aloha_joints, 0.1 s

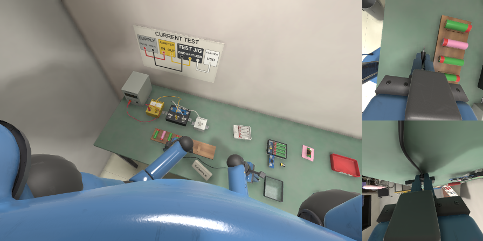R joints 3 -19 93 -44 -85 -72, 257 -379 21, -15 -69 -71, 98 -21 0, 11. L joints -38 -3 85 -27 -95 116, 363 125 21, 10 49 -87, 98 -20 0, 11. Torso joints 816. Base. Camera 95 7 903, 47 6 -88, 12 -99 0
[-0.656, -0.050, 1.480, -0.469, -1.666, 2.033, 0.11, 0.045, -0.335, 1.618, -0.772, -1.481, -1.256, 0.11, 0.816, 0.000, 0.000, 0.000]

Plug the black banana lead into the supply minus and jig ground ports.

[-0.631, -0.076, 1.575, -0.483, -1.706, 1.959, 0.00, 0.026, -0.354, 1.716, -0.738, -1.535, -1.274, 0.00, 0.816, 0.000, 0.000, 0.000]
